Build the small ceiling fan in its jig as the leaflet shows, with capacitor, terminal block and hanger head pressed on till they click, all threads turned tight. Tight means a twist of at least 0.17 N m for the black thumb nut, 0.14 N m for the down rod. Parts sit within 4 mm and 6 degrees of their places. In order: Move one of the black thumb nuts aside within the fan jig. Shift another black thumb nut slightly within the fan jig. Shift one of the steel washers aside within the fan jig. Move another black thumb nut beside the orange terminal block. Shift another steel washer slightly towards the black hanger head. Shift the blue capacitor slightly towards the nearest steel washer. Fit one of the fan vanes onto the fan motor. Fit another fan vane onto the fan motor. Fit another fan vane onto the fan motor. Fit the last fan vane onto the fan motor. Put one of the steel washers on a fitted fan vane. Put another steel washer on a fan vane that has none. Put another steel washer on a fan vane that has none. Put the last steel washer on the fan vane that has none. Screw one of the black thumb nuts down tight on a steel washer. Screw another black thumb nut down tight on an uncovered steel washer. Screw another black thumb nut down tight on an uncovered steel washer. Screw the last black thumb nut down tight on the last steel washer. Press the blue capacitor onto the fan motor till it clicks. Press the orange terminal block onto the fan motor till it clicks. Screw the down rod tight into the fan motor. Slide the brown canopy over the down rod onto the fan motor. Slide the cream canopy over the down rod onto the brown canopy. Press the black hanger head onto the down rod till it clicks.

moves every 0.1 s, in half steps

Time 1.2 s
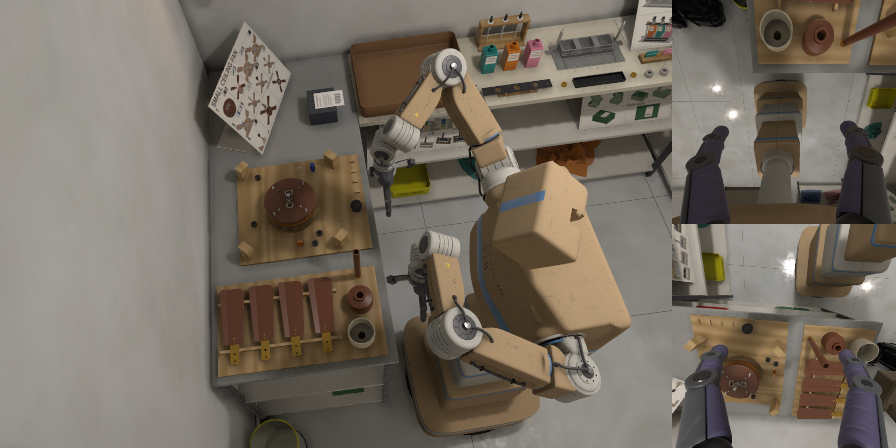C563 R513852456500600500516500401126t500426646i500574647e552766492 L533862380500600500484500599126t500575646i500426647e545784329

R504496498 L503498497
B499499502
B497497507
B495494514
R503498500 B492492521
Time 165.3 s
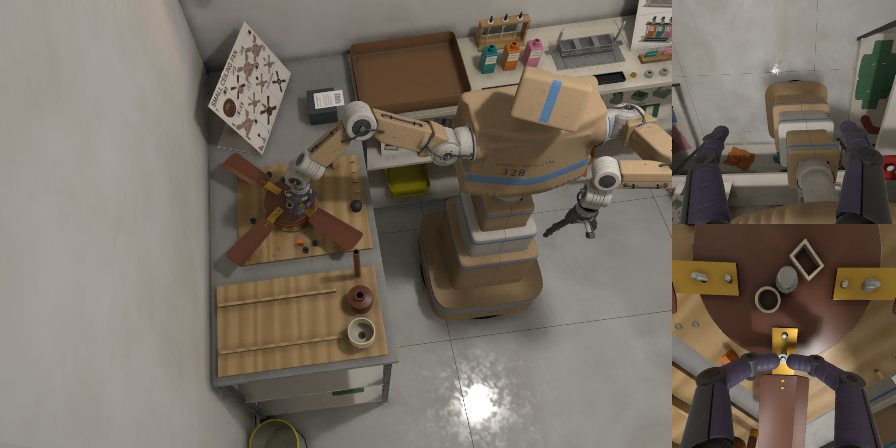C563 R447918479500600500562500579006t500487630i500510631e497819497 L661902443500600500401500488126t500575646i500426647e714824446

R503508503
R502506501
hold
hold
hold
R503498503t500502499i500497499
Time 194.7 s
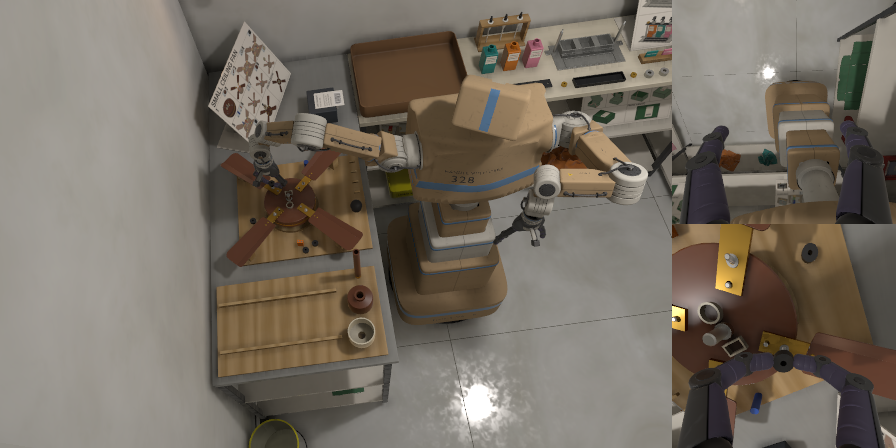C563 R416914503500600500408500540018t500482630i500516631e462811484 L621902438500600500401500488126t500575646i500426647e673824441

hold
R502502504
R502506504
R502508501
R502508501
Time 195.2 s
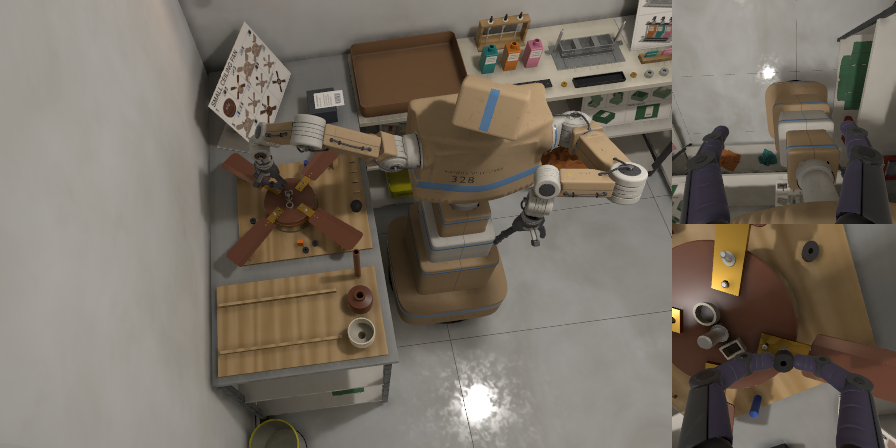C563 R416916503500600500408500540018t500482630i500516631e461812484 L621902438500600500401500488126t500575646i500426647e673824441

R502508501
R503508503
R503506503
hold
R503496503t500503499i500495497
hold
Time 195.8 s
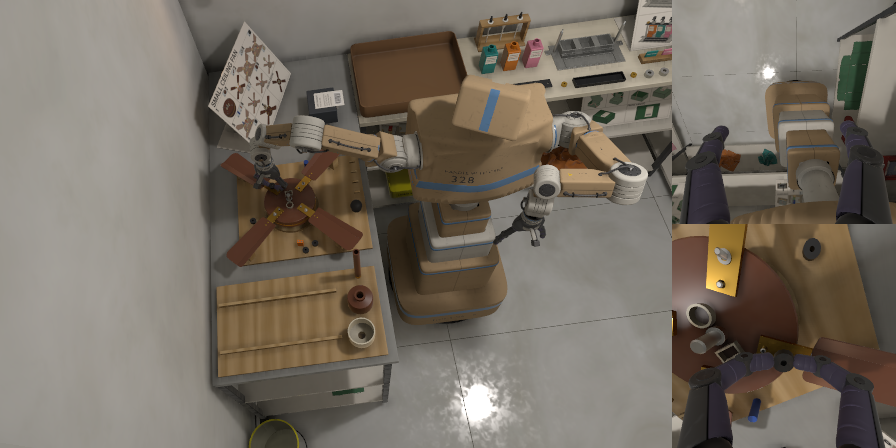C563 R416918503500600500408500540018t500482630i500517630e460814484 L621902438500600500401500488126t500575646i500426647e673824441

hold
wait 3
R502496504500516500500t500504499i500493497
R502496504500536500500t500505497i500490495
R502496504500558500500t500506497i500489495
R503496503500574500500t500507496i500488494
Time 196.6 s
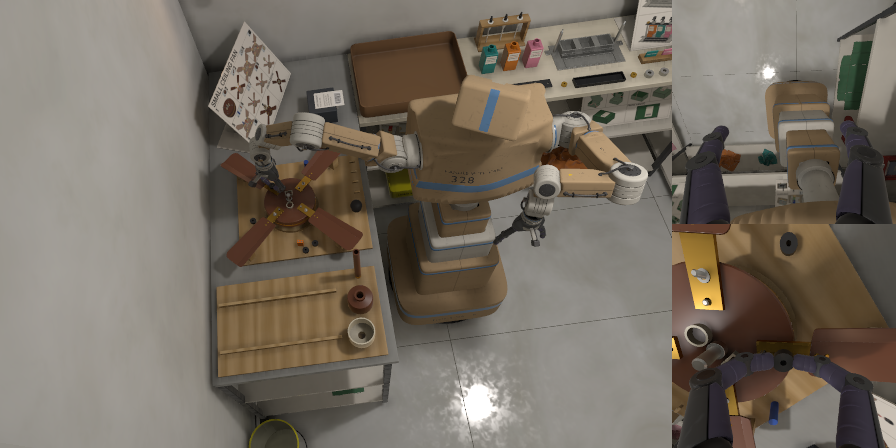C563 R416918503500600500425500566017t500482630i500516630e461813486 L621902438500600500401500488126t500575646i500426647e673824441

R503496503500596500500t500508496
R503496503499610502500
R503496503502616501500i500488494
R503496503500616500500
R503496503500620500500
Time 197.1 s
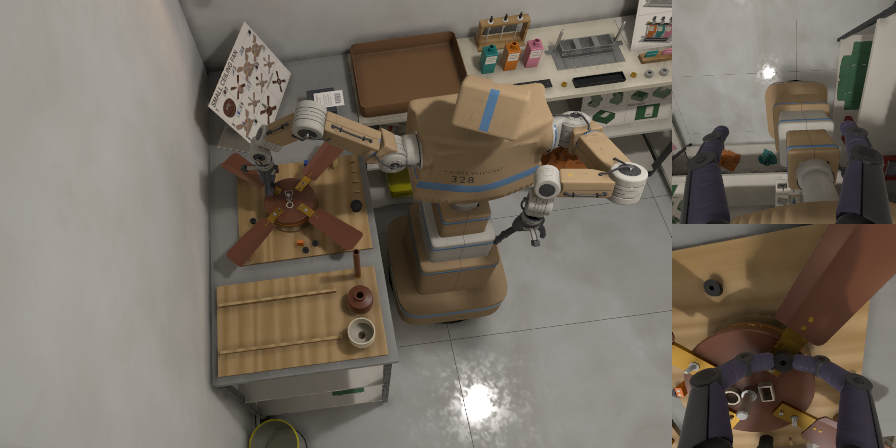C563 R416918503500600499519500598016t500482630i500515630e462810493 L621902438500600500401500488126t500575646i500426647e673824441

R503496503500620500500
R502496501500618500500
R502496501500618500500
R502496501502618501500
R502496501502618501500
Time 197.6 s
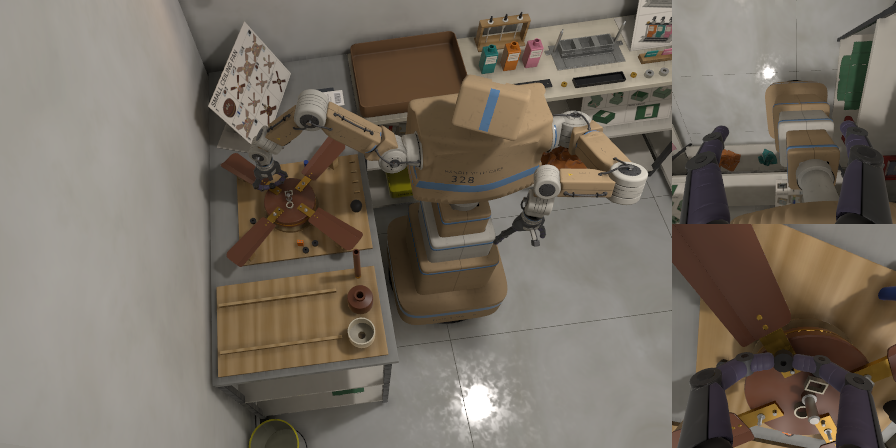C563 R416918503500600500596500528016t500483630i500515630e464810501 L621902438500600500401500488126t500575646i500426647e673824441

R502496501500618500500
R502496501500620500500
R502496501500618500500
R502496501500618500500
R502496501500618500500
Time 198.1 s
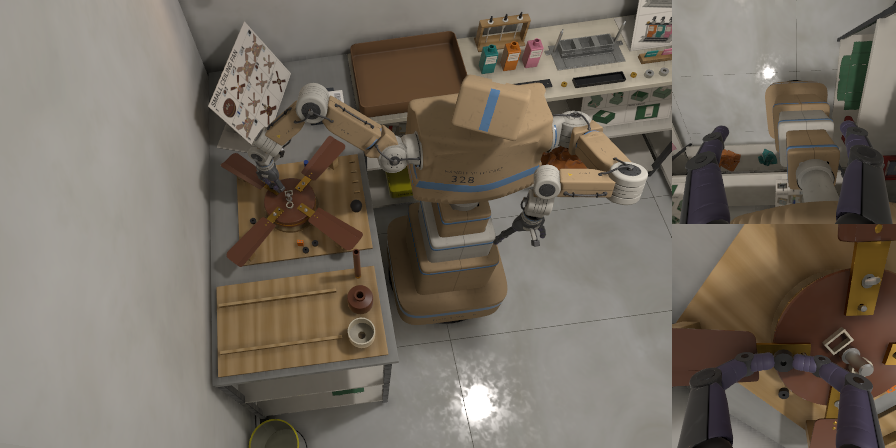C563 R417918503500600500569500427016t500483630i500515630e464812510 L621902438500600500401500488126t500575646i500426647e673824441

R502496501500620500500
R502496501500618500500
R502496501500620500500
R502496501500618500500
R500496503500618500500
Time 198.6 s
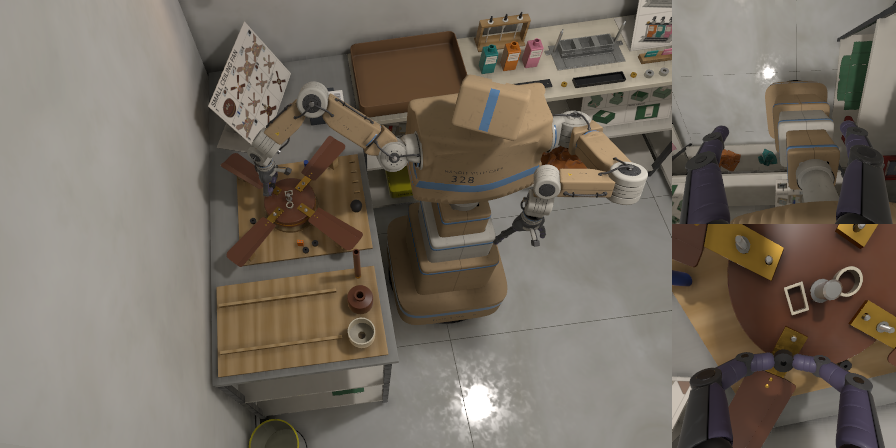C563 R416918503500600500466500406016t500483630i500515630e464817517 L621902438500600500401500488126t500575646i500426647e673824441

R500496503500618500500
R502496501500618500500
R502496501500620500500
R502496504499620502500
R503496503499616502500
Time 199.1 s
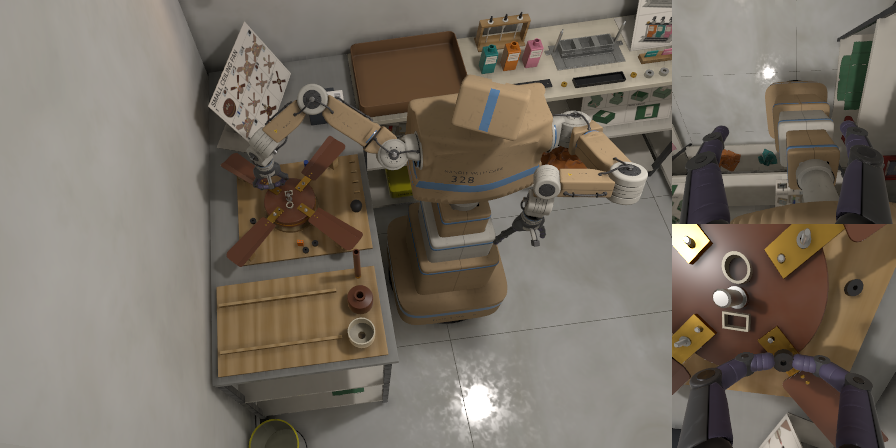C563 R416918503500600500401500487016t500483630i500516630e463824523 L621902438500600500401500488126t500575646i500426647e673824441

R503496503500610500500
R503496503500582500500
R503496503500552500500
R503496503500526500500
hold
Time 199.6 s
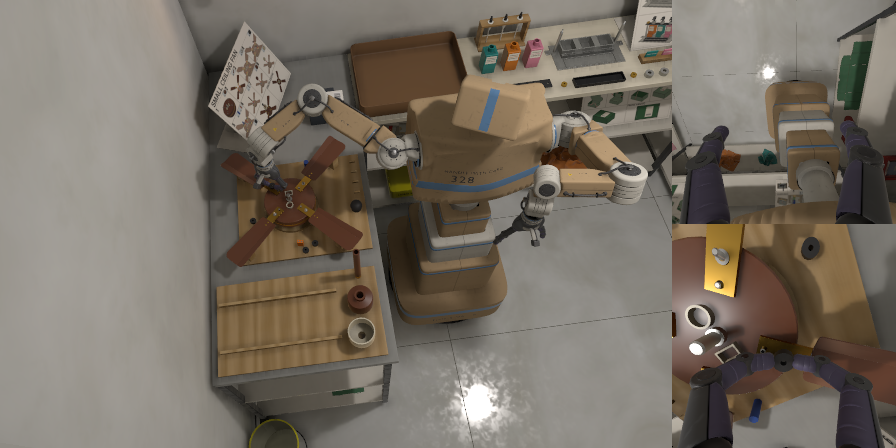C563 R416918503500600500409500541016t500483630i500516630e462828526 L621902438500600500401500488126t500575646i500426647e674824441

hold
Rt500505497i500490495
R502496501500496500500t500502499i500496499
R502494501500486500500t500499500i500501500
R503494503500474500500t500497500i500503500
R503494503500452500500t500495500i500505499
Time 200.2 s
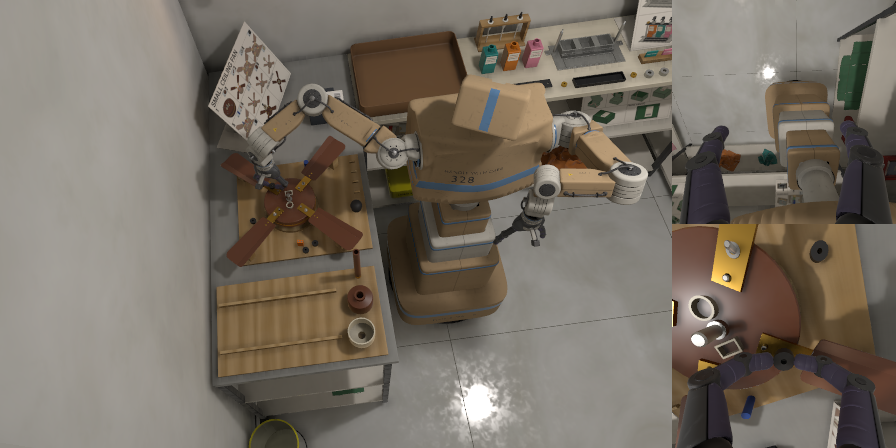C563 R416918503500600501404500528021t500480630i500518631e462827525 L621902438500600500401500488126t500575646i500426647e673824441

R502496501499428502500t500495500i500505499
R502496501497404500500t500498500
R500496503498390499500i500502500
R502496501500384500500
R502498501500382500500e501472474
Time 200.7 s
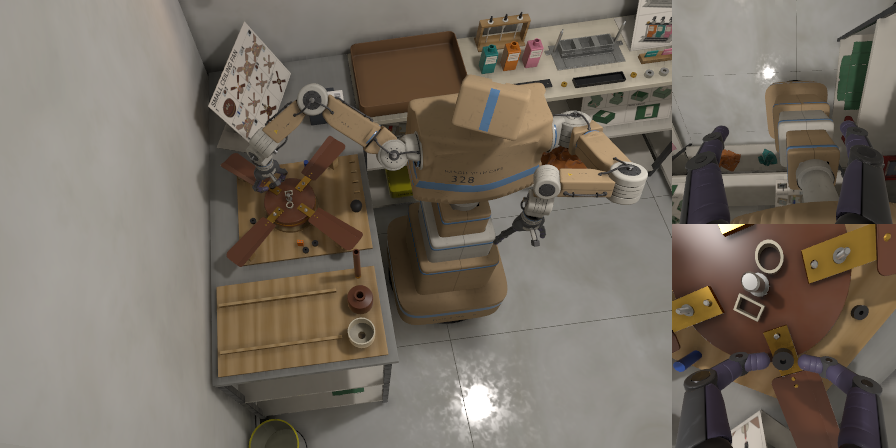C563 R416918503500600500421500438029t500477630i500522630e463822522 L621902438500600500401500488126t500575646i500426647e673824441

R503498503500382500500
R503496503499382502500
R502496501499382502500
R502496504500382500500
R502498501500384500500
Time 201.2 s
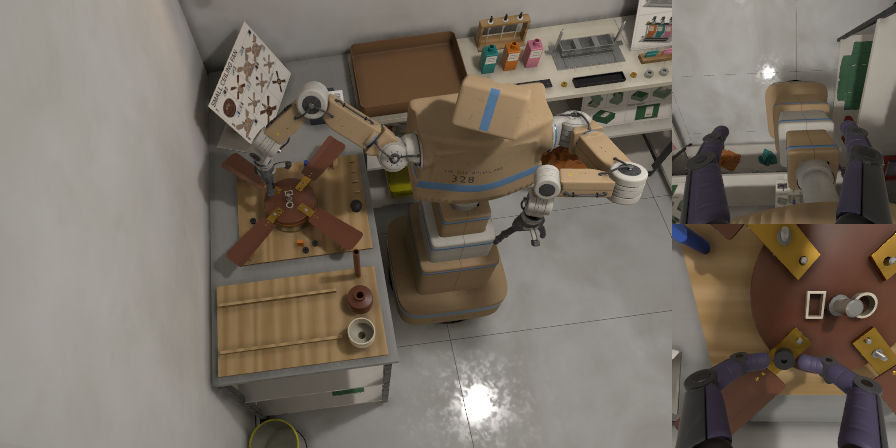C563 R416917503500600500519500402029t500477630i500522630e464815515 L621902438500600500401500488126t500575646i500426647e673824441

R502498501500382500500
R503496503500382500500
R502496504500382500500
R502496501497382500500
R502498501497382500500
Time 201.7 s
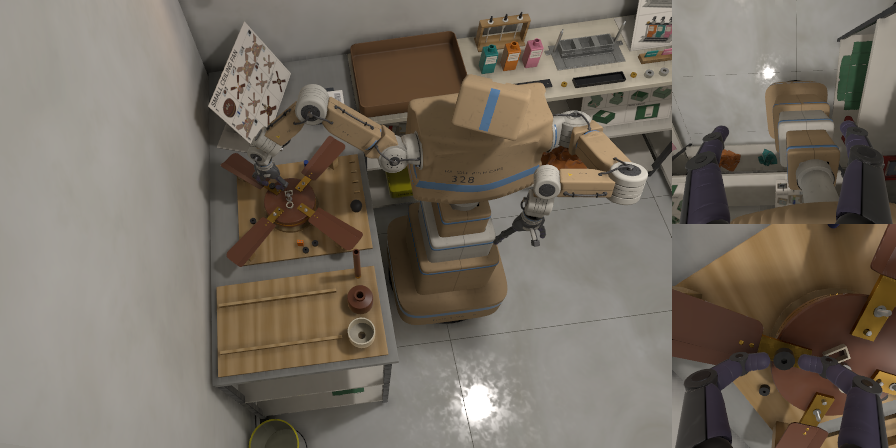C563 R416917503500600500596500473029t500477630i500522630e464811508 L621902438500600500401500488126t500575646i500426647e673824441

R503496503499384502500
R503496503502382501500
R503496503500382500500
R500498503500380500500
R500498503499384502500
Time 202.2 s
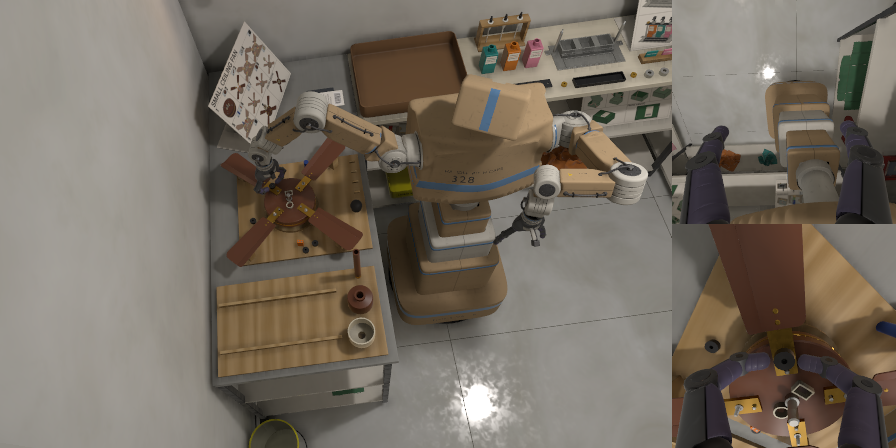C563 R416918503500600501567500574029t500477630i500522630e463810499 L621902438500600500401500488126t500575646i500426647e673824441

R502496504499382502500
R503496503498382499500
R502498501500380500500
R502498501500384500500
R503496503500382500500
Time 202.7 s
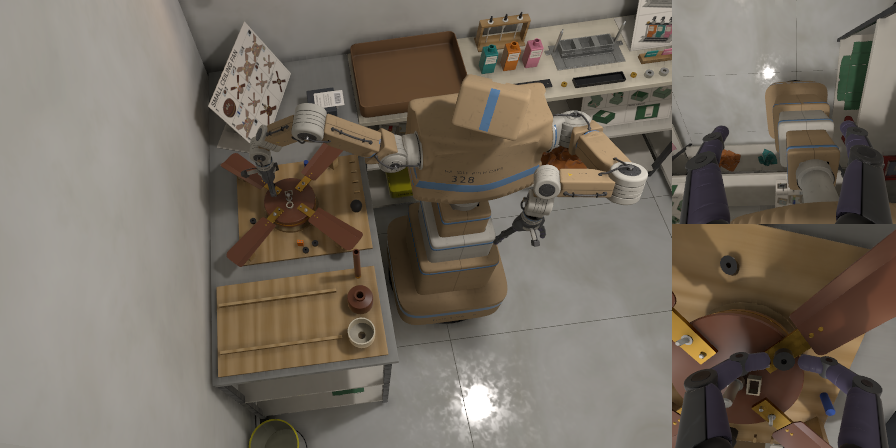C563 R416917503500600501466499594029t500477630i500522630e462810491 L621902438500600500401500488126t500575646i500426647e673824441

R502498501497382500500
R500498503497384500500
R500500503500412500500
R503498503500444500500
R503498503498472499500
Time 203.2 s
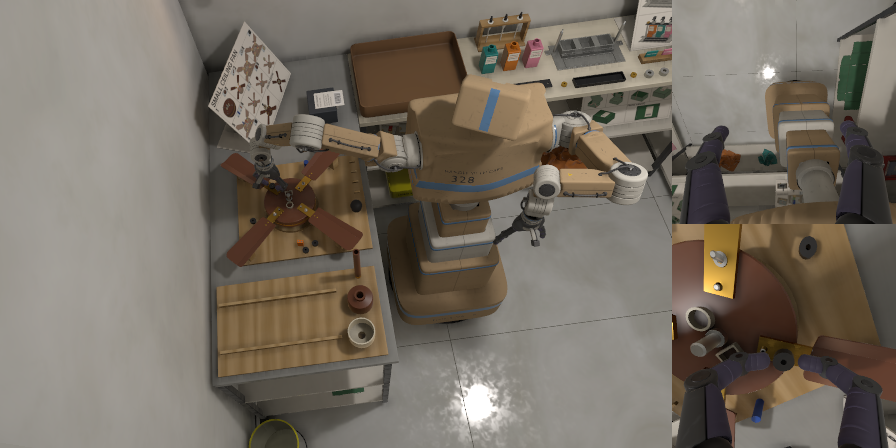C563 R416918503500600500409500541029t500477630i500522630e461813484 L621902438500600500401500488126t500575646i500426647e673824441

hold
R502498501
hold
Rt500506500i500495500
R502496501500504500500
R502496501500508500500i500495500
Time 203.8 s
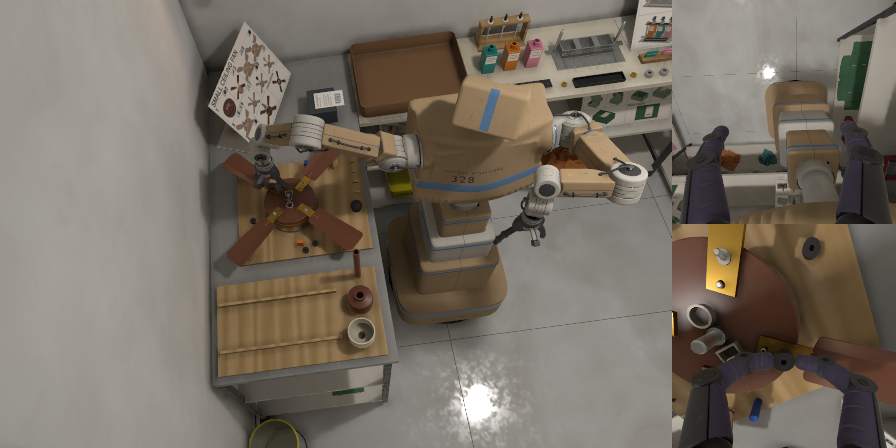C563 R416918503501600500409501541020t500482630i500519630e460813485 L621902438500600500401500488126t500575646i500426647e673824441

R502498501500516503500t500498500i500495500
R502498504500526503500i500499500
R500498503500548500500t500504497i500492496
R502498501498572499500t500510494i500485491
R503496503500594500500t500509495i500486492
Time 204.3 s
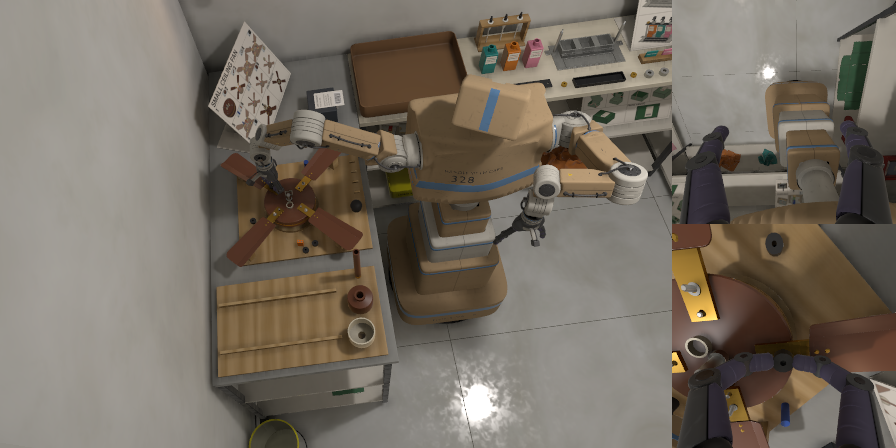C563 R416918503500600500436500577017t500482629i500516630e461812487 L621902438500600500401500488126t500575646i500426647e673824441

R503494503500608500500t500509495i500485491
R502494501500618500500t500510494i500483490
R502496501500616500500t500512493i500481488
R502496501502618501500t500513492i500478486
R502494501502618501500
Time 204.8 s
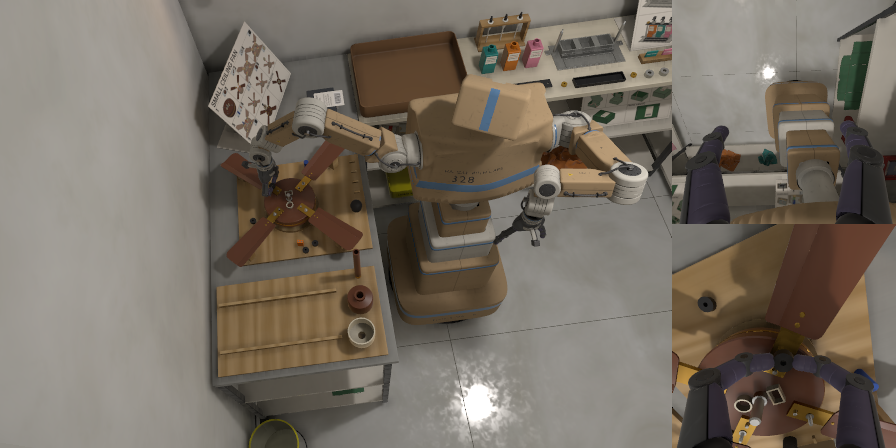C563 R416918503500600500537500593017t500482629i500516630e462810495 L621902438500600500401500488126t500575646i500426647e673824441

R502494501500618500500t500515492i500476486
R502496501500620500500
R502496501500616500500
R500496500500618500500
R500496500500618500500
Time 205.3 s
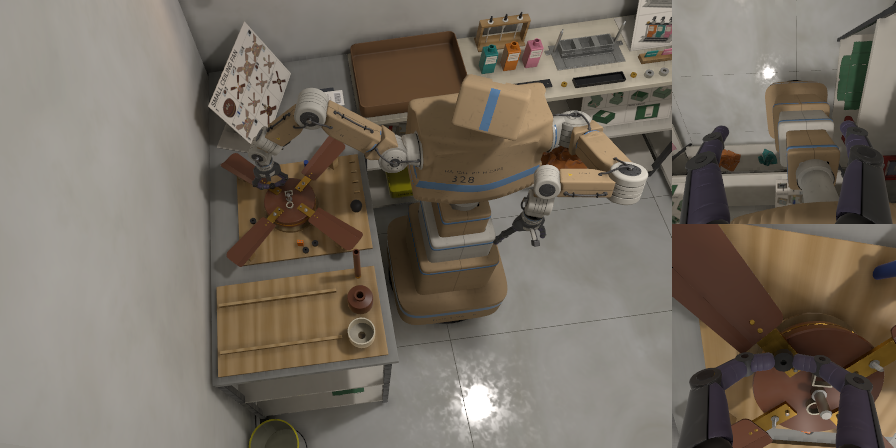C563 R417918503501600500600499508017t500483630i500516631e463810503 L621902438500600500401500488126t500575646i500426647e673824441

R500496503500620500500
R500496503499618502500
R500496503502618501500
R500496503500618500500
R500498503500620500500
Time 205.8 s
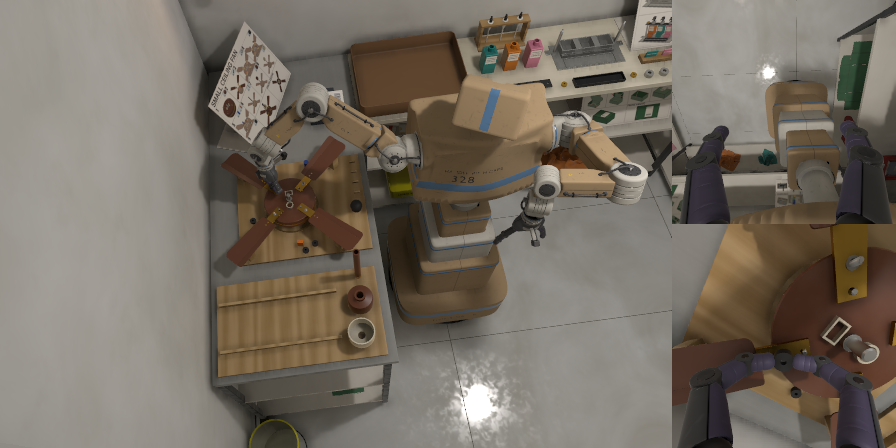C563 R416918503500600500553499415017t500483630i500516631e464813512 L621902438500600500401500488126t500575646i500426647e673824441

R500496503500620500500
R500496503500618500500
R500498503500618500500
R500498503500616500500i500476484
R500496503500616500500
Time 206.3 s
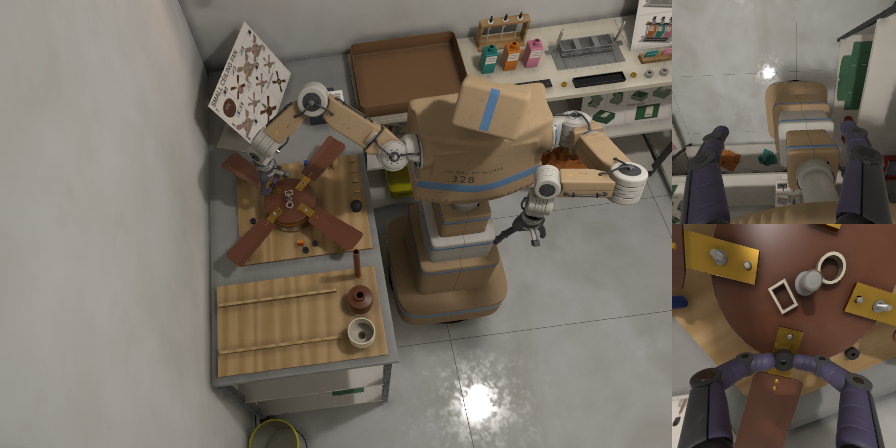C563 R416918503500600499448500414016t500483630i500516631e463819519 L621902438500600500401500488126t500575646i500426647e673824441

R502496501500618500500
R503498503500618500500
R503498503500616500500
R503496503500616500500
R503496503500614500500
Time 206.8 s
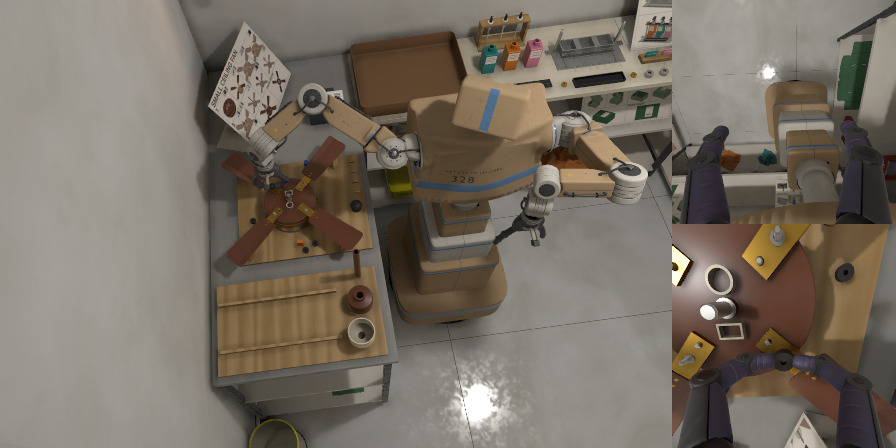C563 R416918503499600500400499507016t500483630i500516631e463826525 L621902438500600500401500488126t500575646i500426647e673824441

R502496501500586500500
R502496501498554499500
R502496501498526499500
R502496501500508500500
hold
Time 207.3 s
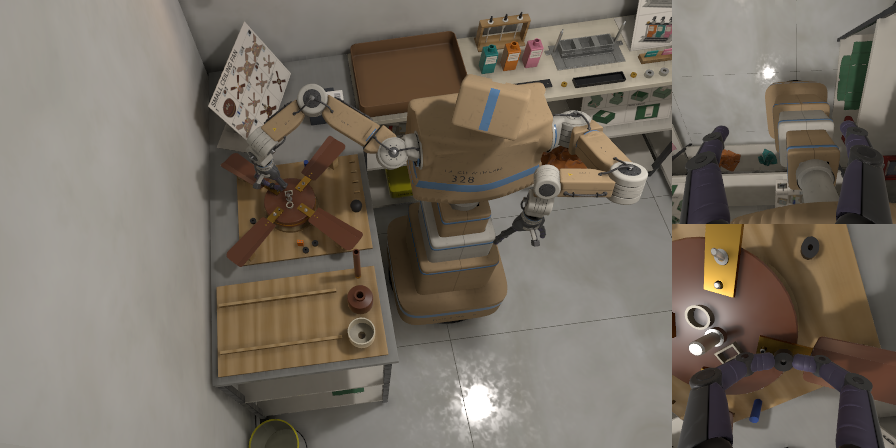C563 R416918503500600500409500541016t500483630i500516631e462829526 L621902438500600500401500488126t500575646i500426647e673824441

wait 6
Rt500508496i500487493
R502496501500496500500t500501500i500499500
R502494501500486500500t500498500i500502500
R502492501500474500500t500496500i500504500
R502494501498452499500t500494500i500506500
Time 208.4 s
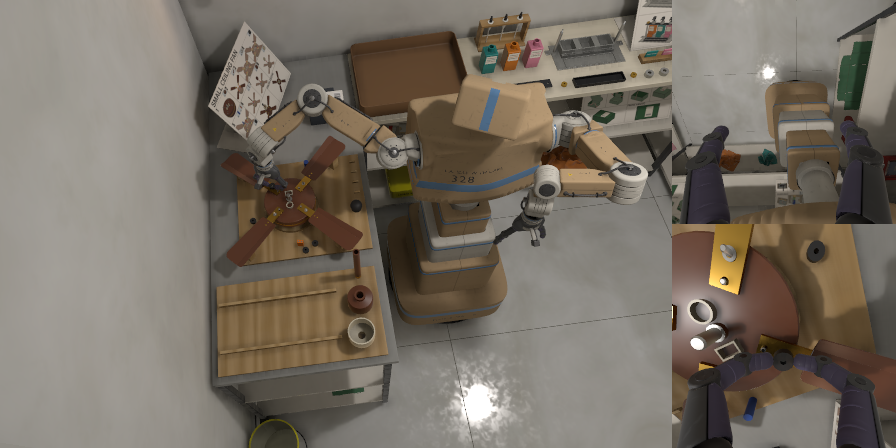C563 R416918503500600500405500532021t500480631i500518631e462828525 L621902438500600500401500488126t500575646i500426647e673824441

R502496501498428499500t500496499e502480486
R502498501500404500500t500499500i500503500
R503498503500390500500t500501500
R503496503499386502500i500500499
R503496503499384502500
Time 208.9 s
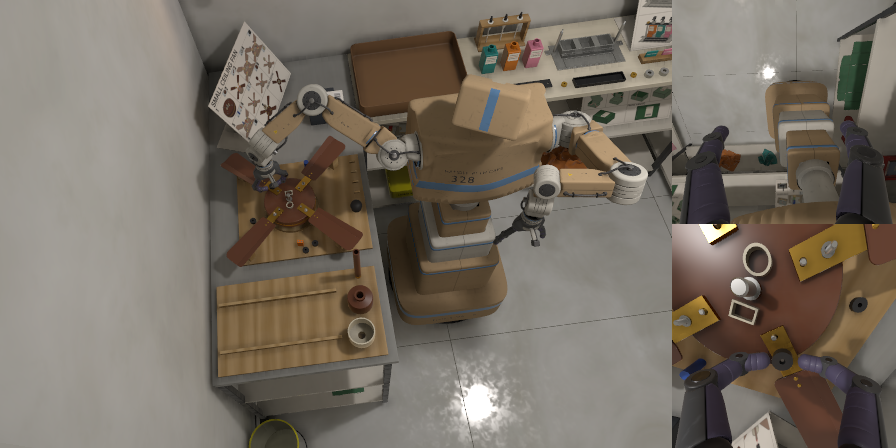C563 R416918503500600500415500447029t500477630i500522631e463822521 L621902438500600500401500488126t500575646i500426647e673824441

R502496501500384500500
R502498501500384500500
R503498503500382500500
R503496503500382500500
R500496503500382500500
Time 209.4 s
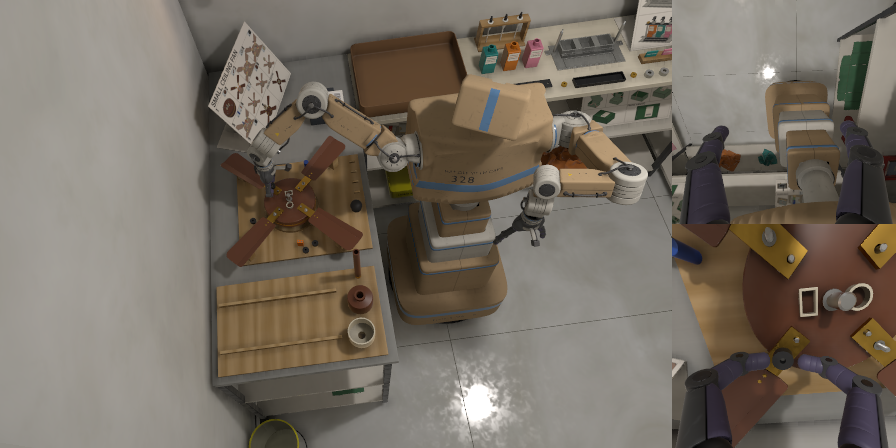C563 R416918503500600500509500400028t500477630i500522630e464816515 L621902438500600500401500488126t500575646i500426647e673824441

R502496501498382499500
R503498503498384499500
R503498503499384502500
R502496501499384502500
R500494503499380502500
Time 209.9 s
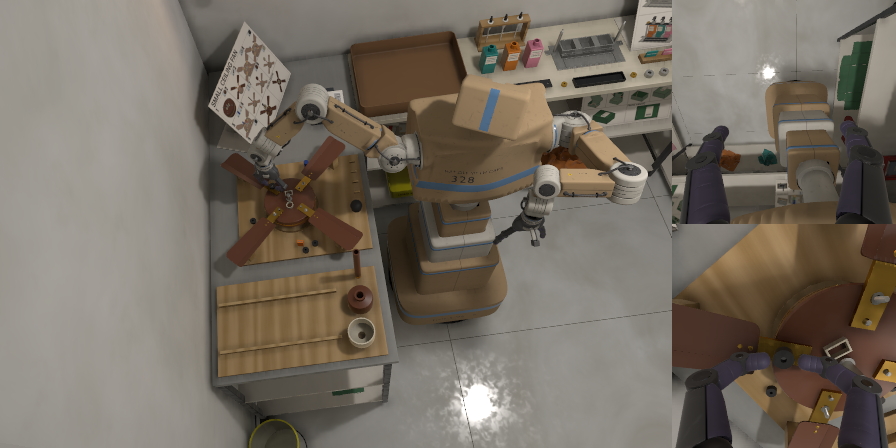C563 R416918503500600500593500463028t500477630i500522630e464812508 L621902438500600500401500488126t500575646i500426647e673824441

R500496503500382500500
R502498504500384500500
R503498503499384502500
R503498503499384502500
R502496501500384500500
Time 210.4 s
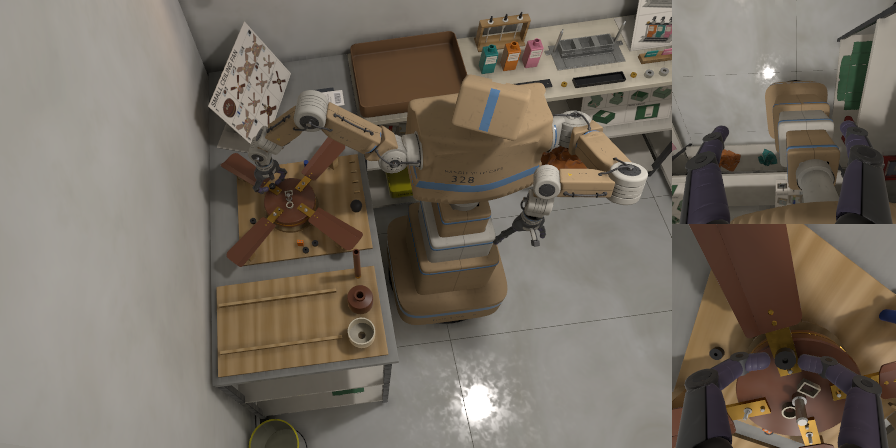C563 R416918503500600500576500565028t500477630i500522630e463810500 L621902438500600500401500488126t500575646i500426647e673824441

R502496501500380500500
R502496501499382502500
R502498504499382502500
R502498504500384500500
R502496504500380500500
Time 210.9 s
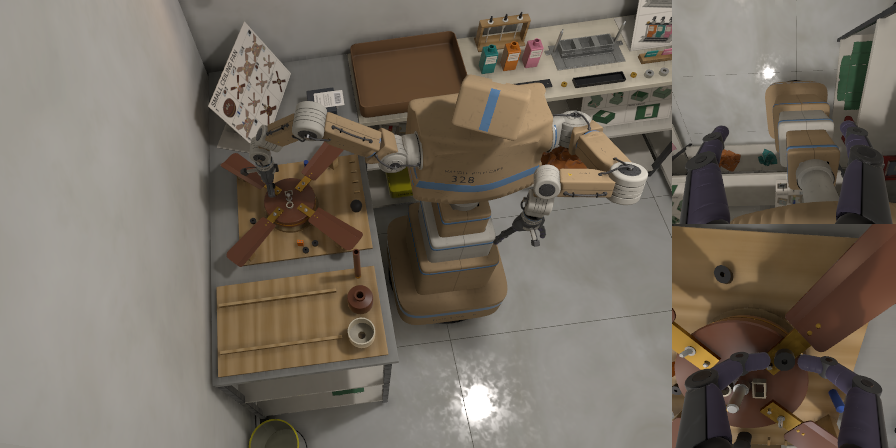C563 R416917503500600500476500597028t500477630i500522630e462810491 L621902438500600500401500488126t500575646i500426647e673824441

R502498501498380499500
R502498501498384499500
R502500501500410500500
R503500503499442502500
R503500503500472500500
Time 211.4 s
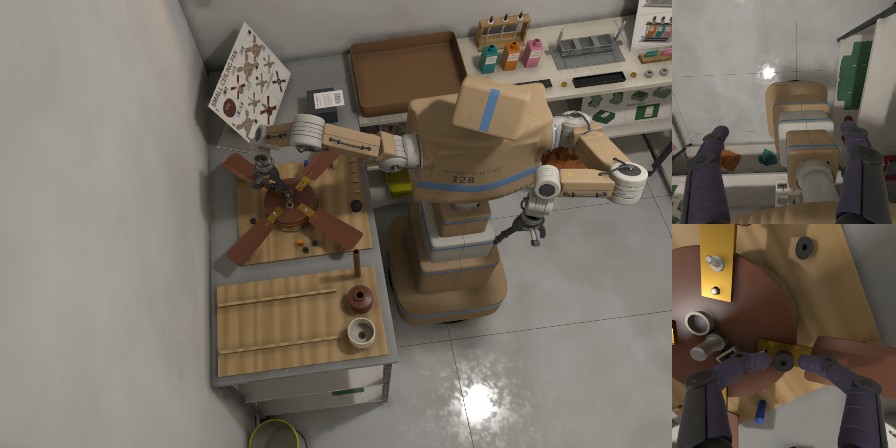C563 R416918503500600500410500543028t500477630i500522630e461813485 L621902438500600500401500488126t500575646i500426647e673824441

hold
hold
hold
R502496501497504500500t500505500i500495500
R502496501497508500500
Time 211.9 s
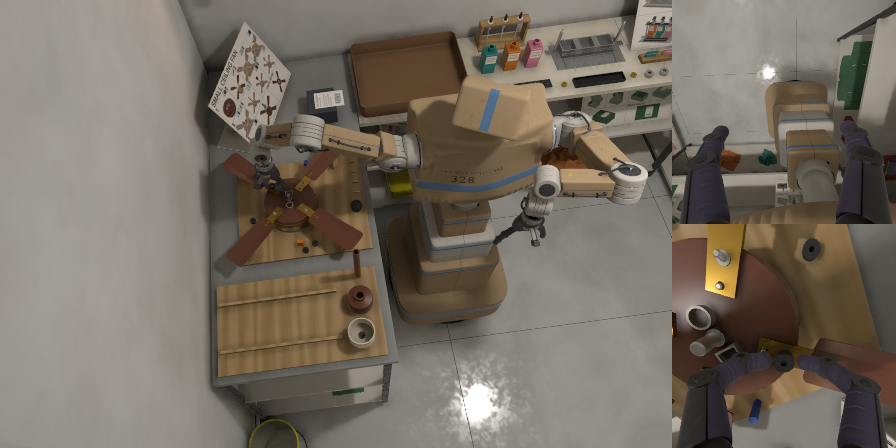C563 R416918503500600499409500541023t500480630i500520630e460813485 L621902438500600500401500488126t500575646i500426647e673824441

R502496504500516500500i500495500
R502496504500526500500t500498500i500495500
R502498501500548500500t500498499i500499500
R502498501500572500500t500505496i500491495
R503496503500594500500t500511494i500484490
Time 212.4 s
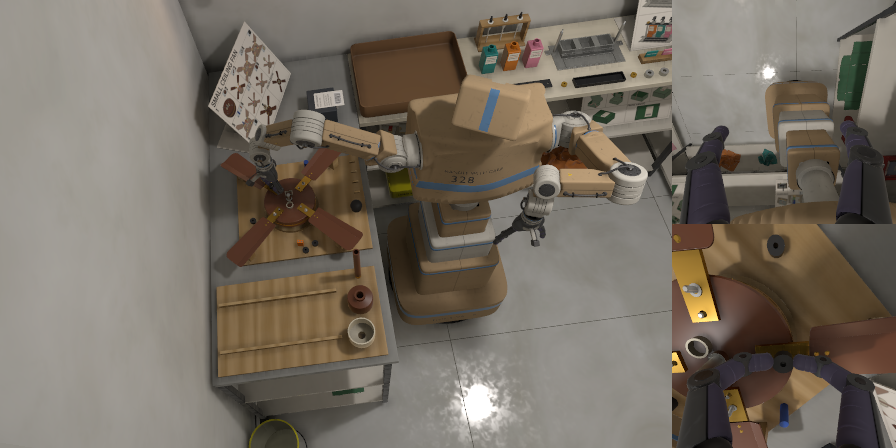C563 R416918503500600500436500577018t500482629i500516630e461812487 L621902438500600500401500488126t500575646i500426647e673824441

R505496504500612500500t500515492i500477485
R504496501500618500500t500513493i500478486
R504496501500616500500t500515493i500477486
R504496501500620500500t500514492
R506496500500620500500i500476485
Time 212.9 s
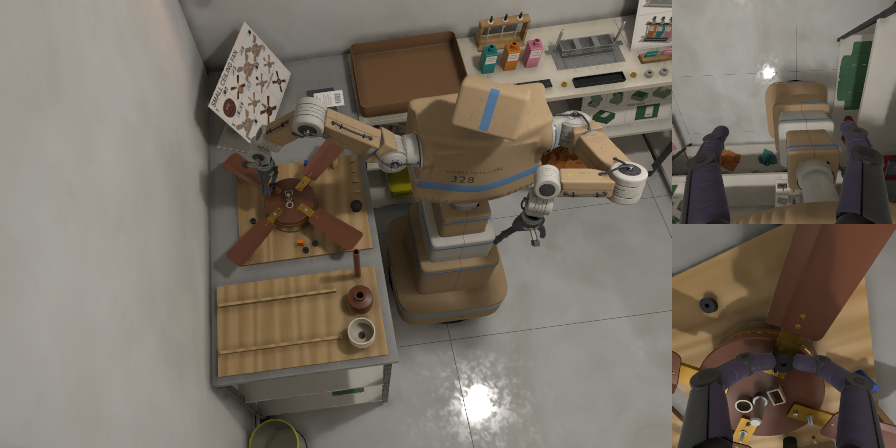C563 R416918503500600499538501593016t500483629i500516630e463810495 L621902438500600500401500488126t500575646i500426647e674824441

R504498498500618500500
R504498498500618500500
R503496497500620500500
R503496497500620500500
R501498496500620500500
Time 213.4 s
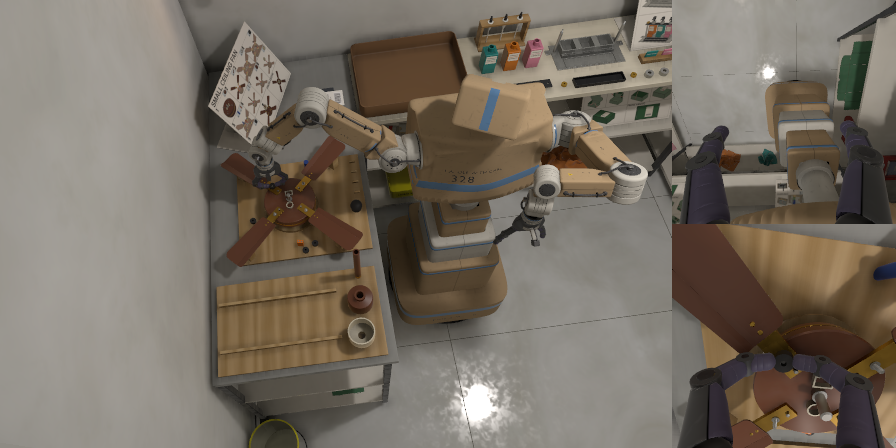C563 R416918504500600500600500508016t500483629i500516630e464810504 L621902438500600500401500489126t500575646i500426647e673824441

R501496496498618499500
R500496497498618499500
R500496497500620500500
R497496497500618500500
R497496497500618500500
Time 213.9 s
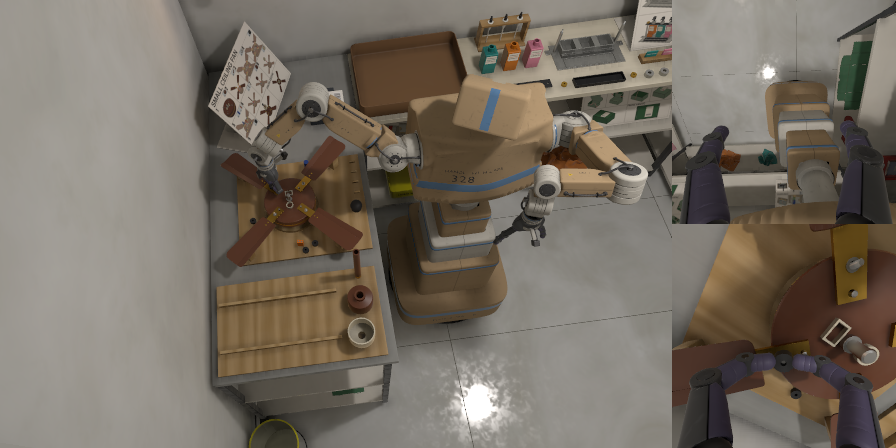C563 R417918503500600500552500415016t500483629i500516630e464813512 L621902438500600500401500488126t500575646i500426647e673824441

R497496497500620500500
R497496500500616500500
R497496500499618502500
R497496500499620502500
R497496500500620500500
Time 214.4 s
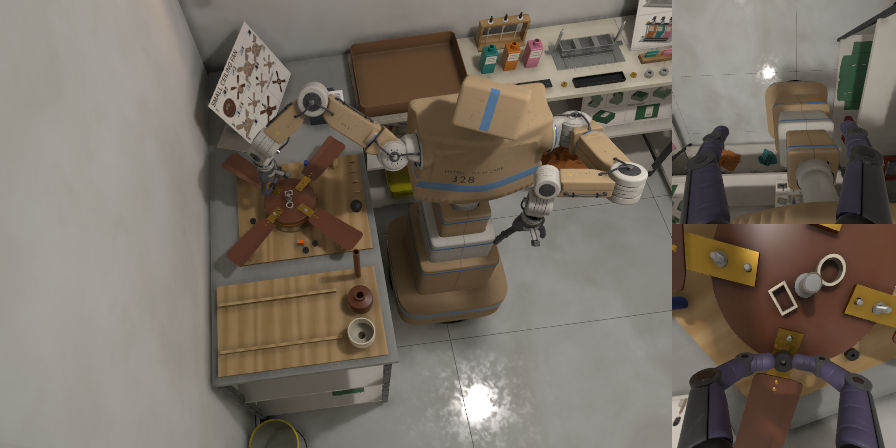C563 R417918503500600500448500415016t500483629i500516630e463819519 L621902438500600500401500488126t500575646i500426647e673824441

R497496503500618500500
R499496502500618500500
R500496503500618500500
R500496503499618502500
R502496504499614502500
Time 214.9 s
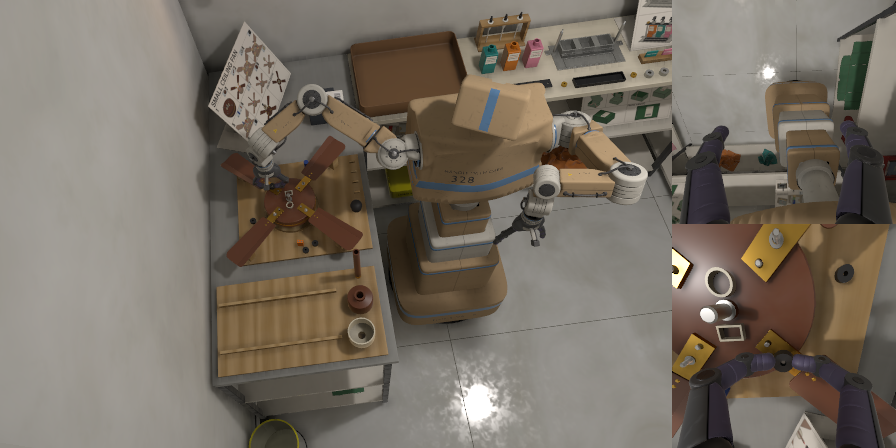C563 R416918503500600500400500507016t500483629i500516631e462826524 L621902438500600500401500488126t500575646i500426647e673824441

R502496504500584500500
R503496503500556500500
R503496503500526500500
hold
hold
Rt500511494i500482489
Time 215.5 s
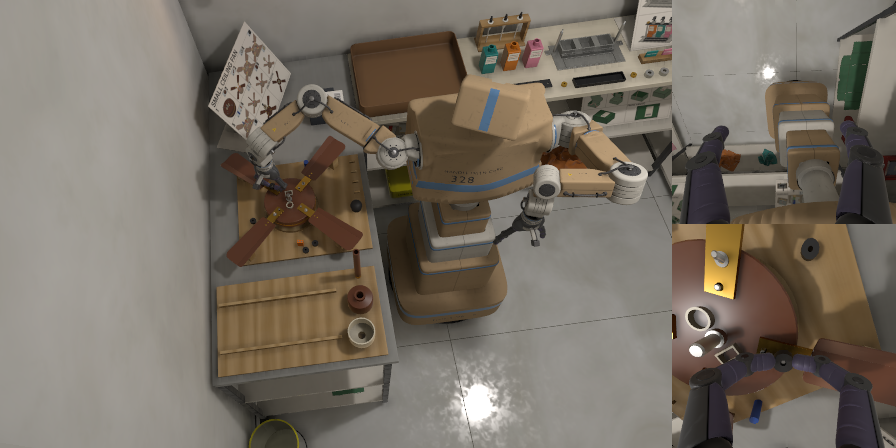C563 R416918503500600500409500541016t500483629i500516631e462829526 L621902438500600500401500489126t500575646i500426647e674824441

R503494503499496502500t500504498i500493497
R503494503499486502500t500499500i500501500
R503492503500474500500t500497500i500503500e501486490
R503494503500450500500t500495500i500504499
R503496503500426500500t500494500i500505499
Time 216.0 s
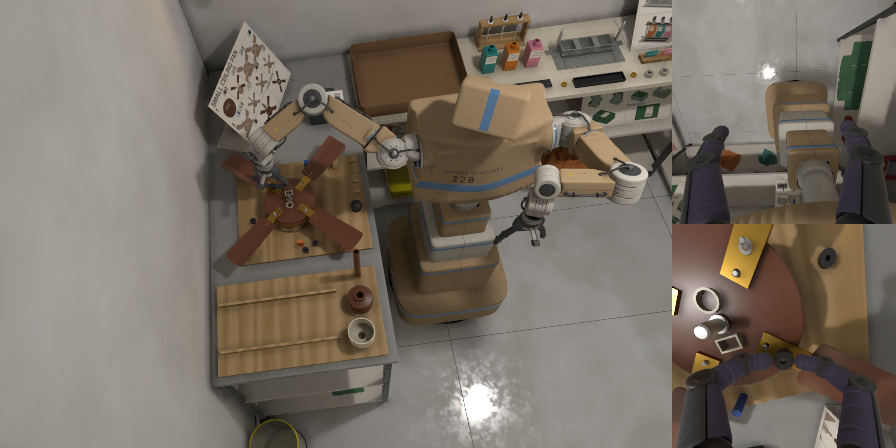C563 R416918503500600500401500515024t500479630i500519631e463826525 L621902438500600500401500488126t500575646i500426647e674824441

R502496501500406500500t500497500
R500496503500390500500t500499500i500502500
R502498501499384502500t500501500
R503498503499380502500
R503496503500382500500
